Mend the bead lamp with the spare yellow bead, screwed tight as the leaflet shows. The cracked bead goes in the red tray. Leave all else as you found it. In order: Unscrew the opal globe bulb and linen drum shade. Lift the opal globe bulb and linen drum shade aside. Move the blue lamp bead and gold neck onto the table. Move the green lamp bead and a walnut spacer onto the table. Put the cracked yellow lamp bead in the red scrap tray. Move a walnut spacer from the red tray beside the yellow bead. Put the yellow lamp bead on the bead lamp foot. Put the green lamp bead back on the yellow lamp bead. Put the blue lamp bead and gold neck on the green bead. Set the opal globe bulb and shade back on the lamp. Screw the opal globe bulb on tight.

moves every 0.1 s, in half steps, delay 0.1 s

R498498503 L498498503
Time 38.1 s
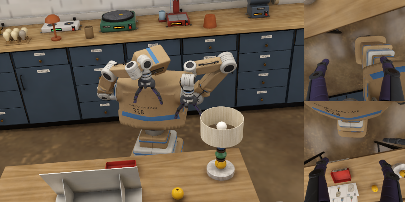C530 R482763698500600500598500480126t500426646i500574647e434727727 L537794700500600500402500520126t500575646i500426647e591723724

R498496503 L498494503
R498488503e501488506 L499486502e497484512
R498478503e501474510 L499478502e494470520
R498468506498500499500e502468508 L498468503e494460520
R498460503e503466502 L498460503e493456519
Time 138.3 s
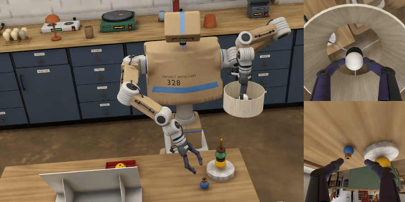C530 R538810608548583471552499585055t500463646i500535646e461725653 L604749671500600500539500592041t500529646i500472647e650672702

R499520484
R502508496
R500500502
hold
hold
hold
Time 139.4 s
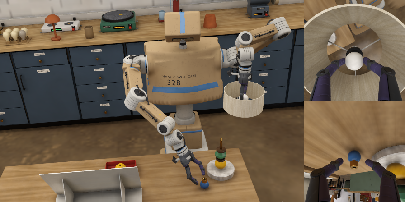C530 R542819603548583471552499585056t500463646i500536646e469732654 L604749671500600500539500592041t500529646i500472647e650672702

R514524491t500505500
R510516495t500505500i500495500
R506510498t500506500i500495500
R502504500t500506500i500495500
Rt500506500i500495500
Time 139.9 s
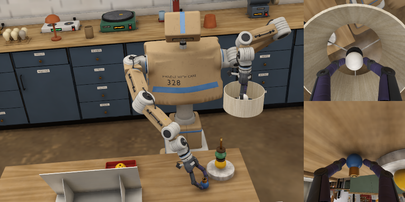C530 R545825600548583471552500585040t500472646i500529647e478739657 L604749671500600500539500592041t500529646i500472647e650671702

Rt500504499i500495499
Rt500508497i500487497
R500496504t500513496i500480494
R498484504t500513496i500480494
R498468504t500514496i500480494
R502444508t500514496i500480494
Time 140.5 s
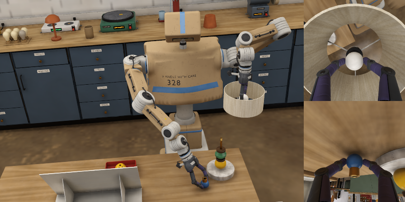C530 R545823600548583470553500585037t500473646i500527646e476736656 L604749671500600500539500592041t500529646i500472647e650672702

R507424514500498500500e485442487
R513406519500494500500e487430489
R517400525500492500500e492432492
R522400529500490500500e496432498
R524398531502490500500
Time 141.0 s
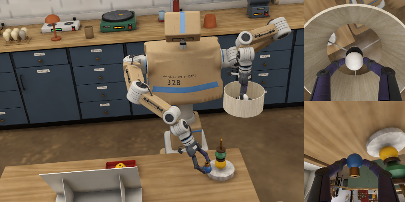C530 R550799605549582472548501588037t500474646i500528646e472718653 L604749671500600500539500592041t500529646i500472647e650671702

R528400535502490500500
R532402538500490500500
R537406546500488500500
R539414550502490500500
R545430556502492500500
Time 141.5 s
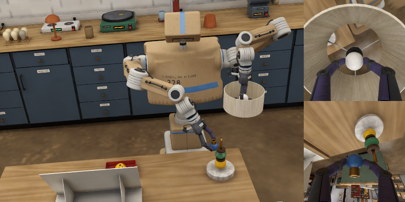C530 R558776615552582477540501591037t500474646i500528646e473705655 L604749671500600500539500592041t500529646i500472647e650672702

R547452558500494500500
R539478548
R524502531
R509506516
R500500506
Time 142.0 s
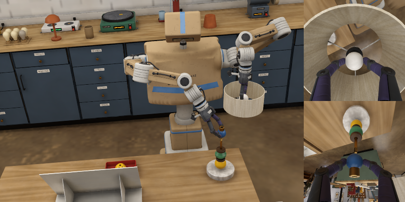C530 R569769626552583479538500593037t500474646i500528646e480699658 L604749671500600500539500592041t500529646i500472647e649672702

hold
hold
hold
R496498502
R494500504
R494502504
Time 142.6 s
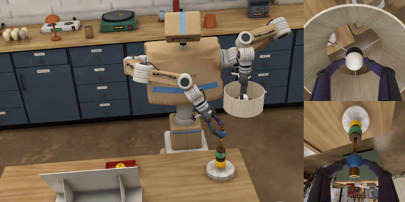C530 R569770626552583479537500593037t500474646i500528646e480699658 L604749671500600500539500592041t500529646i500472647e650672702

R496504502
R496508502
R498508504
R498508504
hold
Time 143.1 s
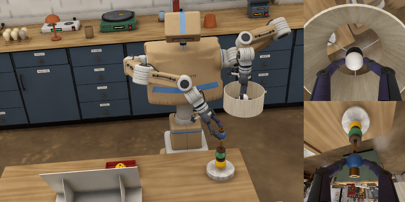C530 R568772627552583479537500593037t500474646i500528646e480701657 L604749671500600500539500592041t500529646i500472647e650672702

R496500502
hold
Lt500483495i500526491
hold
R498506502e506500502
R498518502
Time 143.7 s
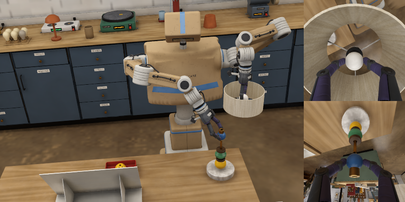C530 R568773627552583479537500593037t500474646i500528646e480701657 L604749671500600500539500592041t500529646i500472647e650672702

R498528502
R496536502
R496538502
R496542504
R498536504
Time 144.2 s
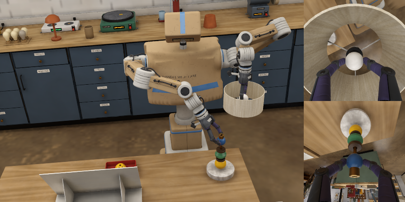C530 R568783626552583479537500593037t500474646i500528646e481708656 L604749671500600500539500592041t500529646i500472647e649672702

R498522502t500512496i500481494
R498510502500500500500t500506499i500491498
Rt500499500i500501500
Rt500497500i500503500
R496498502t500496500i500505500
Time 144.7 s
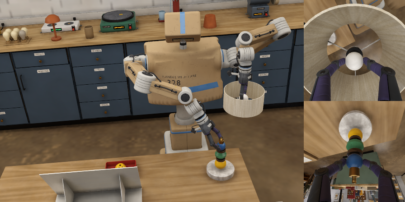C530 R568788627552583479537500593039t500473646i500528647e482710656 L604749671500600500539500592041t500529646i500472647e650672702

Rt500492500i500508500
Ri500506500
Ri500503500
hold
hold
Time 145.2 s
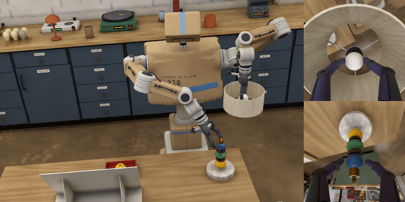C530 R568788626552583479537500593055t500464646i500535647e481710656 L604749671500600500539500592041t500529646i500472647e649672702

R480498509 L485496489
R459498518 L472496471
R433500528 L455494448500494500500
R416502535e425486492 L442492431500486500500
R410502537e420488496 L438492425498482498500
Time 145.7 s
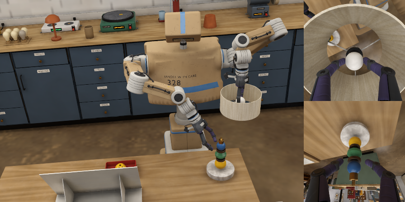C530 R555789632552583479538500593055t500464646i500535647e468708654 L595748660500600501534499594041t500529646i500472647e639669693

R412502537e418492500 L436494421498482500500
R432502530e438496503 L436494421498480500500
R455500520e458500504 L438496421498480500500
R477498511 L438500421498482500500
R492498506 L440504425496482500500
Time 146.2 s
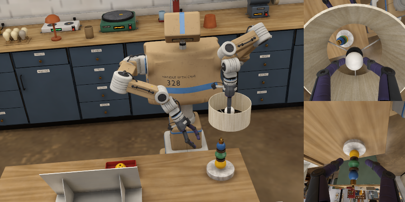C530 R539790638552582479537500593055t500464646i500535647e453707655 L578748638500600502517498599041t500529646i500472647e614671679

L449512437496486500500
L461518452
L479518475498498500500
L496514494
L502508502
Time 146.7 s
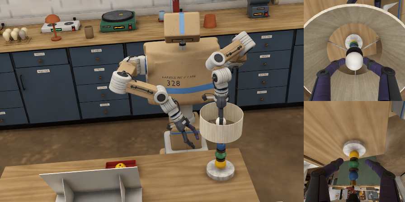C530 R539790638552583479537500593055t500464646i500535647e453707655 L568753627501600501510499599041t500529646i500472647e600676673

hold
hold
hold
hold
hold
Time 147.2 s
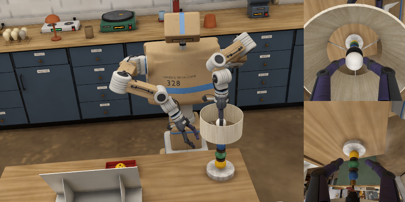C530 R539790638552583479537500593055t500464646i500535647e453707655 L569754626500600500510500599041t500529646i500472647e601677672

hold
R502498502 L504496504
hold
hold
hold
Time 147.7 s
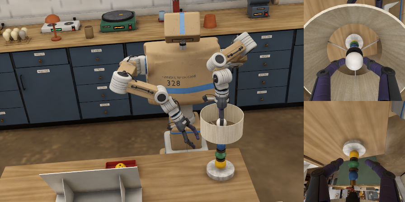C530 R539790638552583479537500593055t500464646i500535647e453707655 L569754626500600500510500599041t500529646i500472647e601677673

R500496502
L500498504
L502502502e500498500
L504506502
L502508504
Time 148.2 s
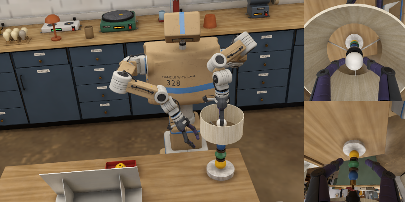C530 R539790638552583479537500593055t500464646i500535647e453707655 L569755626500600500510500599041t500529646i500472647e601676673

L500508504
L500506504
L500508504
L500508504
hold
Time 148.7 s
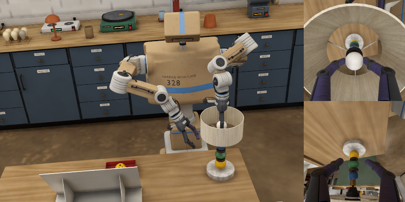C530 R539790638552583479537500593055t500464646i500535647e453707654 L569758626500600500510500599041t500529646i500472647e602677671

L502496504
hold
hold
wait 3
L502498502500514500500
L502498502500536500500
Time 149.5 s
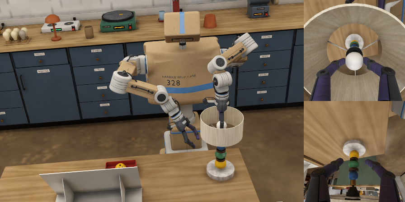C530 R539790638552583479537500593055t500464646i500535647e453707654 L569758626500600500512500599041t500529646i500472647e602677671

L502496502500566500500
L502498502500592500500
L502498502498604500500
L502496502498606500500
L502496502500610500500e494498502
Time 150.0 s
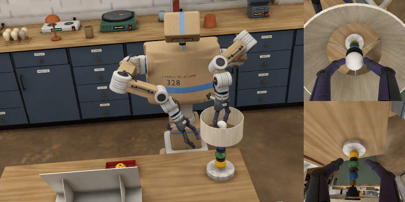C530 R539790638552583479537500593055t500464646i500535647e453707654 L570758627500600500577500564041t500529646i500472647e602675673

L500498500500608500500
L500498500500606500500e496506496
L500496500498608500500
L500498500498608500500e498504496
L498498500498610500500e496506494
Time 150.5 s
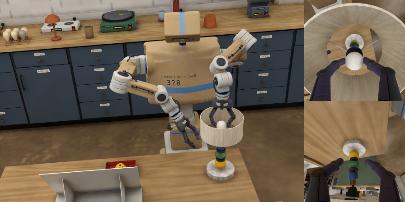C530 R539790638552583479537500593055t500464646i500535647e453707654 L570758627500600500595500468041t500529646i500472647e601674674

L498496500500608500500e496506496
L498496500500608500500
L496498500498608500500e494502498
L496498502498610500500e498506496
L496498502498610500500e496506496
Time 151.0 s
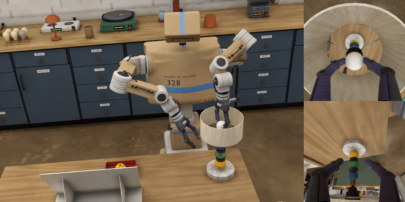C530 R540790638552583479537500593055t500464646i500535647e453707654 L570758626500600500523500403041t500529646i500472647e601674674

L496496502498608500500e496506494
L496496504500606500500
L496498504500608500500e494502498
L496498504498610500500e498506496
L496498504498608500500e498506496
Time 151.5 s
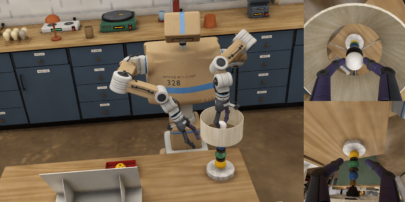C530 R539790638552583479537500593055t500464646i500535647e453707654 L570758626500600500422500438041t500529646i500472647e601674674

L496496504500606500500
L496496506500606500500e494502498
L498498506500610500500e500506494
L498498506500608500500t500487496i500520494e500508492
L498498506500608500500t500496499i500507499
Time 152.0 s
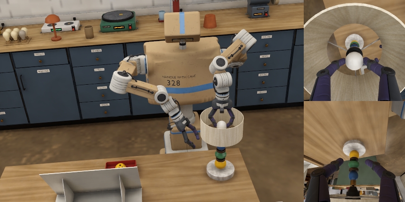C530 R539790638552583479537500593055t500464646i500535647e453707654 L570758626500600500406500533041t500529646i500472647e601674674

L500498506500600500500t500501500i500499500
L500498506500562500500t500503500i500497500
Lt500505500i500495500
Lt500507500i500494500
Lt500504500
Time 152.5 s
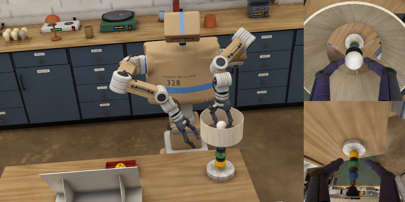C530 R539790638552583479537500593055t500464646i500535647e453707654 L570758626500600500432500573049t500533646i500467647e600672676

L500498502i500498500
hold
L500498502500492500500
L500498502500478500500
L500498502500452500500
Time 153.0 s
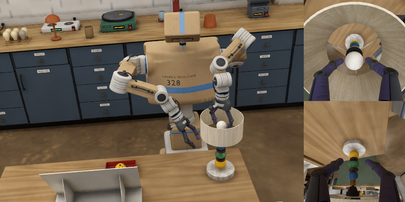C530 R539790638552583479537500593055t500464646i500535647e453707654 L569758626500600500426500568055t500536646i500464647e600673675

L502498502500418500500
L502498502500400500500
L500498502500394500500
L500498504500392500500
L500498504500392500500
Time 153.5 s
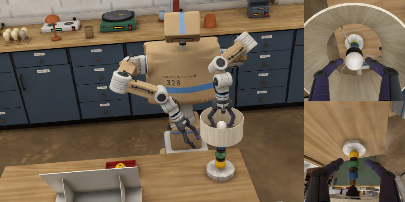C530 R539790638552583479537500593055t500464646i500535647e453707654 L570758626500600500400500493055t500536646i500464647e602676672

L500498504500396500500e499514490
L500498504500394500500e496508494
L500498504500392500500e494506496
L500498504500392500500e494504498
L500498502500394500500e492502498
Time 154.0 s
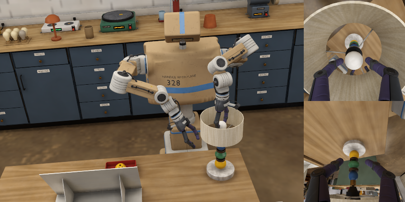C530 R539790638552583479537500593055t500464646i500535647e453707654 L570758626500600500462500407055t500536646i500464647e603679671

L500498502500394500500
L500498504500394500500e496506496
L500498504500396502500e496498502
L500496504500396502500e496500500
L502498504500394500500e496504496
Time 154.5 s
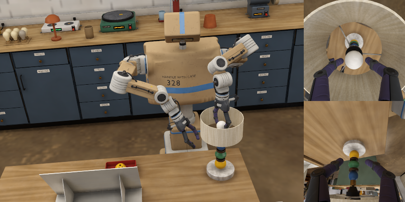C530 R539790638552583479537500593055t500464646i500535647e453707654 L569758626500600500558500419055t500536646i500464647e603679671

L502498504500392500500e494504496
L500498504502394502500e494502498
L500498504502394502500e494502498
L500498502500396500500e494504496
L500498504500394500500e494504496
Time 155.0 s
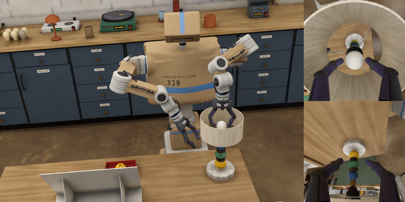C530 R539790638552583479537500593055t500464646i500535647e453707654 L570758626500600500600500498055t500536646i500464647e603679671

L500498504500396500500e496502498
L500498504500394500500e496504496
L500498502500392500500e496506496
L500498502500394500500t500495500i500505499e496504498
L500498504500394500500
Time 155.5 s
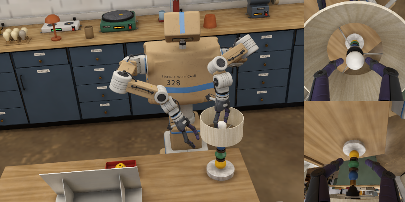C530 R539790638552583479537500593055t500464646i500535647e453707654 L570758626500600500545500589054t500535646i500465647e603679670

L500498504500420500500t500495500i500505500e500510496
L502498504500462502500t500499500i500505500
Lt500501500i500504500
Lt500501500i500505500
Lt500496499i500505499
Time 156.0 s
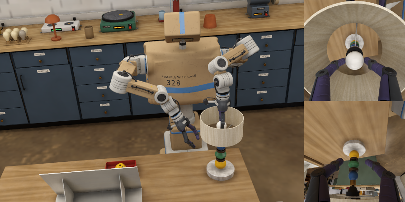C530 R539790638552583479537500593055t500464646i500535647e453707654 L570758626499600500510500600046t500533646i500470647e604680670

L498498502500526498500t500489498i500514497
L500498504500570498500t500483496i500522493
L500496504498600500500t500483495i500524492
L500498504498608502500t500482495i500525492
L500498502500610500500e487482513
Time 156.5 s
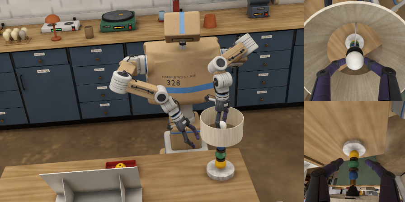C530 R539790638552583479537500593055t500464646i500535647e453707654 L570758626500600500561500580041t500530646i500472646e603678671

L500496502500610500500
L500496502500610500500e490492507
L500498502498610500500e494500500
L500498502498608500500e498506496
L500496502498610500500
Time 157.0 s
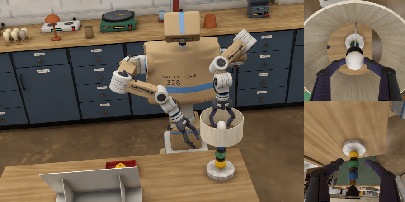C530 R539790638552583479537500593055t500464646i500535647e453707654 L570758626500600500597500476041t500530646i500472646e601675674

L500496502500608500500e494502498
L500498502500610498500e494506496
L500498500498610500500e496506496
L500496500498608500500e498506496
L500498502498612500500
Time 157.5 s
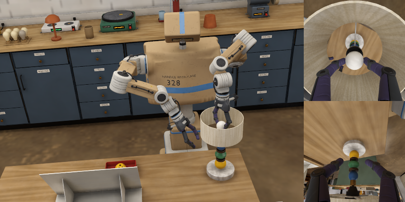C530 R539790638552583479537500593055t500464646i500535647e453707654 L570758626500600500528500404041t500529646i500472647e601675674

L500498502498608500500e494502496
L500496500498608500500e496506494
L498498500498610500500e496504496
L498498502498612500500e496504496
L500498502498612500500e496504496
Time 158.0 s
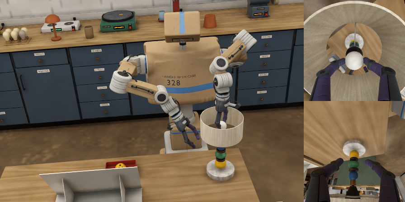C530 R539790638552583479537500593055t500464646i500535647e453707654 L570758626500600500440500420041t500529646i500471647e601674674

L498498502498610500500e496502498
L498498502498610500500e496502498
L500498502498608500500e498504496
L500498502500608500500e498506496
L498498502500610500500t500492498i500513497
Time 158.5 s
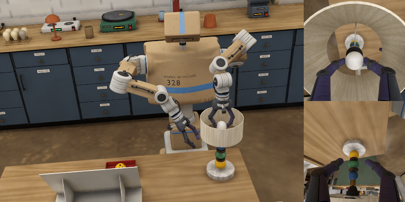C530 R539790638552583479537500593055t500464646i500535647e453707654 L570758626500600500403500523041t500529646i500472647e601674674

L498498502500608500500t500499500i500500501
L500496502500586502500t500502500i500498500
L500498502500540502500t500504500i500496500
Lt500505500i500494499
Lt500505500
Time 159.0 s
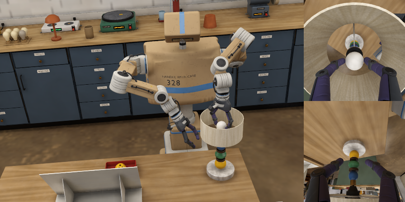C530 R539790638552583479537500593055t500464646i500535647e453707654 L570759626500600500432500574048t500533646i500469647e600672676

L500496504t500502500i500497500
hold
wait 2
L498496504
hold
hold
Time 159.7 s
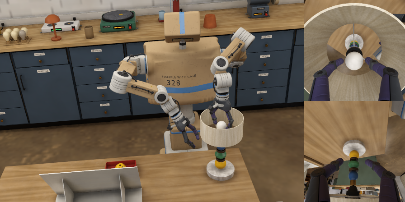C530 R539790638552583479537500593055t500464646i500535647e453707654 L569758626500600500432499573055t500536646i500465647e600672676

L500498502
L500498502500492500500
L500498502500454500500
L502498504500412500500
L502498504500394500500
L500498502500394500500
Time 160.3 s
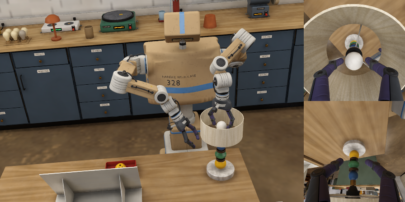C530 R539790638552583479537500593055t500464646i500535647e453707654 L569758626499600500411499545055t500536646i500465647e601674674

L500498502500392500500
L500498504500390500500
L500498504500392500500
L500500504502390500500e495516488
L500498504502390500500e492506494
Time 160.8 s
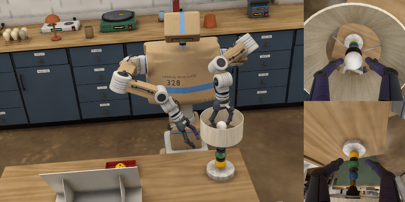C530 R539790638552583479537500593055t500464646i500535647e453707654 L569758626499600500421499438055t500536646i500465647e603679670

L500498504500390500500e492502498
L500498504500392500500e494504498
L502498504500392500500e494506496
L500498504500390500500e492502496
L500498504502388500500e492502498
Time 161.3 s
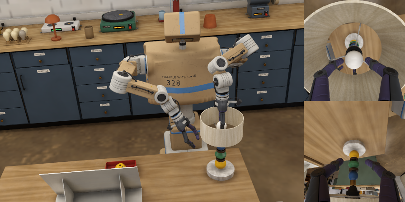C530 R539790638552583479537500593055t500464646i500535647e453707654 L570758626500600500514500401055t500536646i500465647e603679670

L500498504500390500500e494504496
L500498502500392500500e496504498
L500498502500392502500e494502498
L500498504500390502500e496502498
L502498504500390500500e496504496
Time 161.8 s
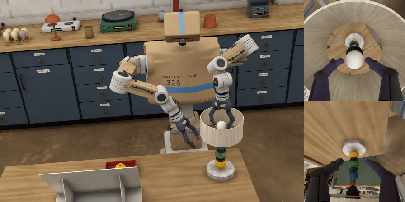C530 R539790638552583479537500593055t500464646i500535647e453707654 L569758626500600500593500463055t500536646i500465647e603679671

L500498504500390500500e494504496
L500498504500388500500e494504498
L500498504500388502500e496502498
L500498502500392502500e496502498
L502498502500390500500t500495500i500505500e496506496
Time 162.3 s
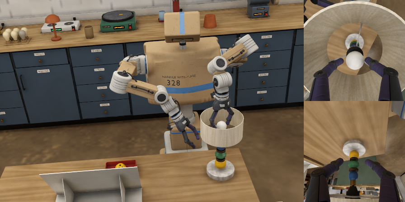C530 R539790638552583479537500593055t500464646i500535647e453707654 L569758626500600500585500553055t500536646i500465647e603679671

L500496504500392500500e496506496
L500498504500400502500t500495500i500505500
L500498504500436502500t500501500i500505500e498506496
L500498502500478500500i500506500
Lt500501500i500506500
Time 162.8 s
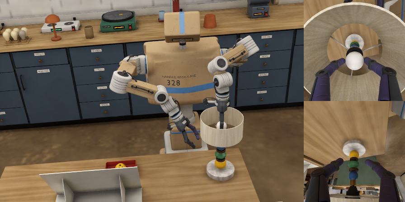C530 R539790638552583479537500593055t500464646i500535647e453707654 L570758626499600500511500599046t500532646i500470647e604680670

L500498504500500500500t500496500i500505499
Lt500489498i500513496
L500498504500508500500t500483496i500522492
L500498504500546500500t500483495i500525491
L500498504500588500500t500482495i500526491
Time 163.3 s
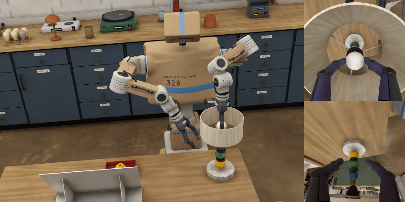C530 R539790638552583479537500593055t500464646i500535647e453707655 L569758626500600500512500599042t500531646i500473647e603679670

L500498504498608500500
L500496504498608500500
L500496502500608500500e485482513
L500496502500608500500e486488507
L500498502498610500500
